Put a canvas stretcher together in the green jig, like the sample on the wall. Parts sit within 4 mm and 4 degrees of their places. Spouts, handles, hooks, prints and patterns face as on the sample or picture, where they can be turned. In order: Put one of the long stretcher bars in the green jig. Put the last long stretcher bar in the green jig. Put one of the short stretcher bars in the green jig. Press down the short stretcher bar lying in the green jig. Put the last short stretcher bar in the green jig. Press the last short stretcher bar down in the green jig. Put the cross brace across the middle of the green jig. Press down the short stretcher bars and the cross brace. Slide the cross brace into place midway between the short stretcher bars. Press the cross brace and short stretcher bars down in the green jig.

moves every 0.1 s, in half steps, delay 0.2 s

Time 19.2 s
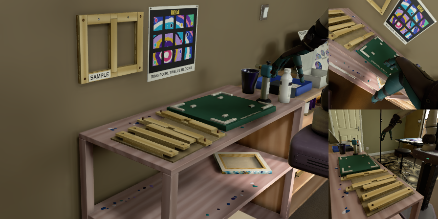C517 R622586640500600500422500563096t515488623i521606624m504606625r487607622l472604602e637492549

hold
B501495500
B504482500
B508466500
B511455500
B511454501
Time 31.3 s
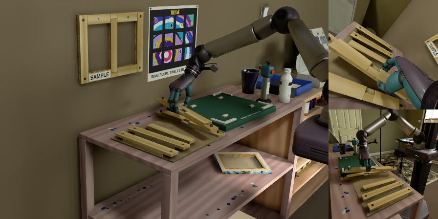C517 R524621645499600499416499446032t515527624i524575625m507574625r490542556l478542551e615528628

R624498566498558499500
R622500565498558499500
R623500564498558499500
R623498564498558499500
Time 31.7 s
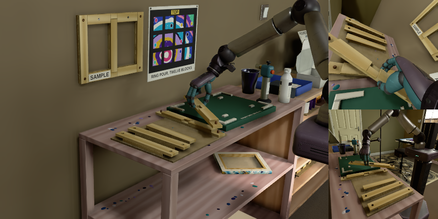C517 R544621656499600498403498477032t515527624i524575625m507574625r490542556l478542551e630519626

R623498564498560499500
R622498565498560499500
R623498564498560499500
R623500564498558499500
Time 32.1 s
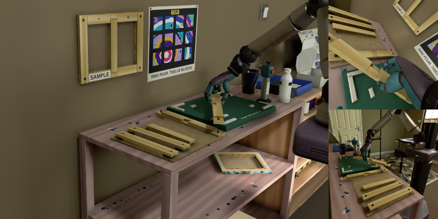C517 R564621667498600498401498511032t515527624i524575625m507574625r490542556l478542551e642514621

R623504564498558499500
R620512565498556499500
R612522559498552499500
R595528551498546499500
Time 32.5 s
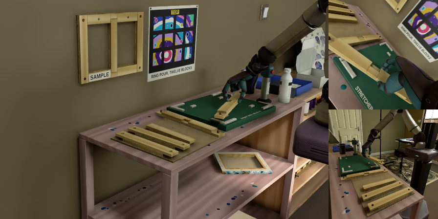C517 R582621677498600497408499539032t515527624i524575625m507574625r490542556l478542551e648512618

R573528537498536499500
R550522525500524500500
R530514511500514500500
R514506504
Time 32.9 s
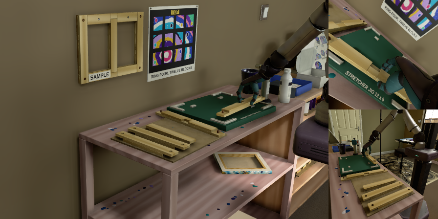C517 R597626685497600497422500562032t515527624i524575625m507574625r490542556l478542551e654512618

hold
hold
hold
hold
hold
